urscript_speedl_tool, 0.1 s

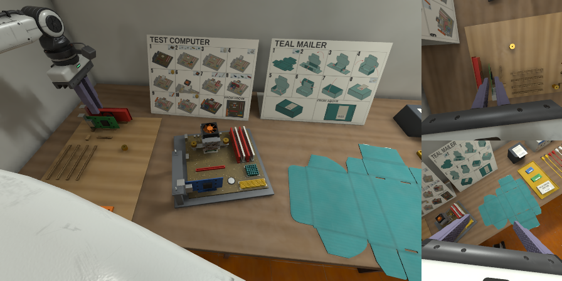R 320 140 110, 14 91 40, 71 19 -68, 128. L -399 406 489, 0 100 -1, -2 -1 -100, 17. Base. Camera 529, 0 77 64, 100 0 0

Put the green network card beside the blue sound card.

speedl(in_tool([0.000, 0.000, 0.000, 0.00, 0.00, 0.00]), a=5) # right
rq_move(0) # right
speedl(in_tool([-0.003, -0.002, 0.007, 0.00, 0.00, 0.00]), a=5) # left
rq_move(220) # left
set_base([0.000, 0.000, 0.00])
